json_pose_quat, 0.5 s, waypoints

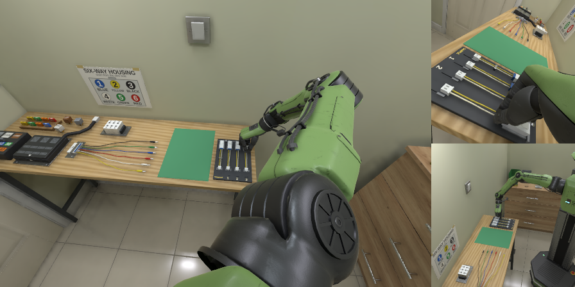R 282 -574 828, -5 13 -99, 88 47 2, 0, tips 16 39 126, 17 49 125, 6 44 70, -10 40 63. Head -55 48. Camera 93 -62 1457, 38 -55 -74, -82 -57 0
{"arm": {"position": [0.282, -0.574, 0.828], "rotation": [0.053, -0.510, -0.857, -0.044], "gripper": 0.000, "thumb": [0.016, 0.039, 0.126], "index": [0.017, 0.049, 0.125], "middle": [0.006, 0.044, 0.070], "ring": [-0.010, 0.040, 0.063]}, "head": [-0.961, 0.839]}

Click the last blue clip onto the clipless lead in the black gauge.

{"arm": {"position": [0.284, -0.579, 0.827], "rotation": [0.042, -0.515, -0.855, -0.034], "thumb": [0.016, 0.053, 0.122], "index": [0.018, 0.042, 0.122]}}
